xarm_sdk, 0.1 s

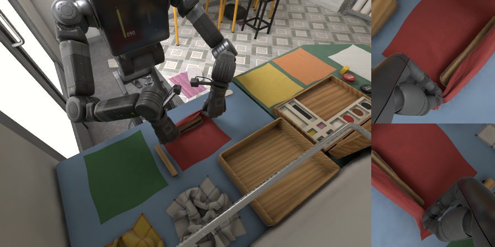R 452 -94 66, -54 0 -84, 81 26 -53, 0, tips 15 40 124, 22 46 124, 8 49 127, -12 47 122, -28 49 110. L 442 96 56, -55 0 -83, -81 26 53, 0, tips 15 -40 125, 20 -53 126, 3 -47 125, -13 -47 122, -28 -49 109. Base. Camera 824 -219 663, -50 28 -82, 52 85 -2
right.set_servo_cartesian([451.5, -94.2, 65.8, -147.9, -8.1, 102.9])
right.set_gripper_position(0)
right.move_thumb(15.5, 40.5, 124.2)
right.move_index(22.4, 46.4, 124.4)
right.move_middle(8.1, 49.2, 126.6)
right.move_ring(-12.4, 47.4, 121.9)
right.move_little(-28.1, 49.4, 109.5)
left.set_servo_cartesian([442.4, 95.8, 55.8, 147.4, -8.2, -102.4])
left.set_gripper_position(0)
left.move_thumb(15.2, -40.3, 125.2)
left.move_index(19.7, -52.6, 126.1)
left.move_middle(3.1, -46.9, 125.4)
left.move_ring(-13.0, -47.4, 121.9)
left.move_little(-27.8, -49.3, 108.8)
base.move(0.0, 0.0, 0.0)

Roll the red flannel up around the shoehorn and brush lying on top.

right.set_servo_cartesian([462.7, -94.5, 65.4, -143.3, -9.1, 102.2])
right.set_gripper_position(2)
right.move_thumb(18.7, 67.9, 111.3)
right.move_index(19.2, 32.8, 117.6)
right.move_middle(5.3, 38.7, 120.6)
right.move_little(-27.9, 49.8, 109.5)
left.set_servo_cartesian([452.9, 96.7, 56.3, 143.3, -8.7, -101.8])
left.move_thumb(18.7, -71.5, 110.7)
left.move_index(19.5, -32.7, 118.1)
left.move_middle(4.4, -39.5, 121.6)
left.move_ring(-12.9, -48.1, 121.9)
left.move_little(-27.7, -50.1, 108.7)
base.move(0.2, -0.2, 0.0)
